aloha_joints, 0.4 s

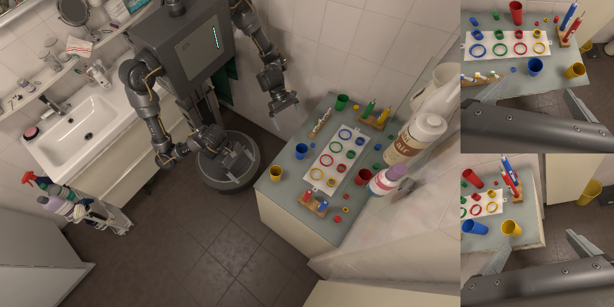R joints 13 20 -36 130 34 -98 1, 488 -197 190, 59 8 -80, 13 -99 0, 110. L joints 21 18 -52 127 38 -97 4, 487 109 194, 59 -17 -79, -28 -96 0, 110. Torso joints 882. Base. Camera 818 -427 1093, -42 24 -88, 72 68 -16
[0.373, 0.310, -0.907, 2.214, 0.657, -1.700, 0.072, 1.00, 0.222, 0.350, -0.627, 2.269, 0.589, -1.708, 0.020, 1.00, 0.882, 0.000, 0.000, 0.000]

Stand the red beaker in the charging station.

[0.371, 0.315, -0.907, 2.217, 0.657, -1.699, 0.073, 1.00, 0.223, 0.350, -0.631, 2.269, 0.585, -1.707, 0.028, 1.00, 0.882, 0.078, 0.003, 0.066]
